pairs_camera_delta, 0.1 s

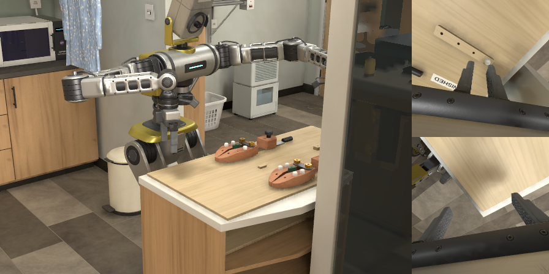R -119 19 1766, 0 94 33, 32 32 -89, 106. L 482 -62 2039, -1 95 32, 52 -27 81, 24. Base. Camera 712, 1 -94 -33

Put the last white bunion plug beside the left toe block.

R: position x=+0 y=+0 z=+0 | L: position x=+22 y=+21 z=+19 rotation rx=+0.5 ry=-1.2 rz=-0.8
